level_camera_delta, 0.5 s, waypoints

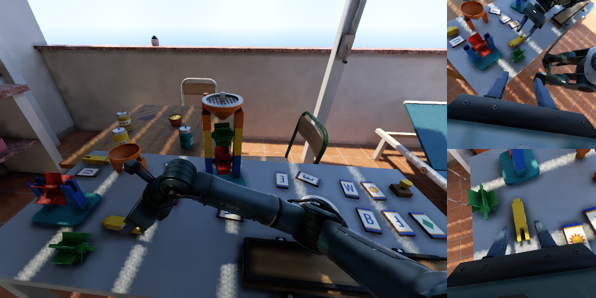R -225 400 292, -67 74 11, 18 1 98, 53. L -481 216 127, 59 73 34, 49 0 -87, 53. Base. Head -12 34. Camera 443, 0 55 83, 100 0 0

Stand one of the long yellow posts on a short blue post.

R479526503501500500500 B500500500 E501500
